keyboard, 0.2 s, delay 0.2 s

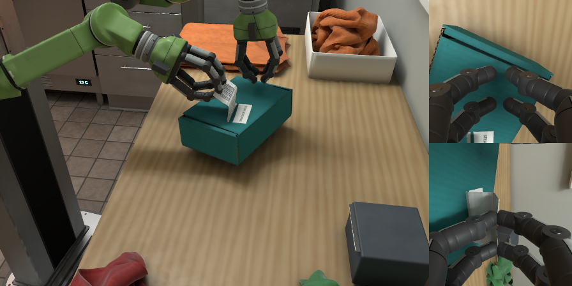R 8 445 747, 89 42 -20, 41 -91 -9, 0, tips 18 -8 144, 18 2 144, -18 1 144, -18 -9 144. L 103 476 849, 15 99 -3, 97 -15 -21, 7, tips 18 12 146, 18 -12 147, -18 -11 146, -18 11 146. Base. Camera 613, 0 63 78, 100 0 0

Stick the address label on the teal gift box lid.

L> x1
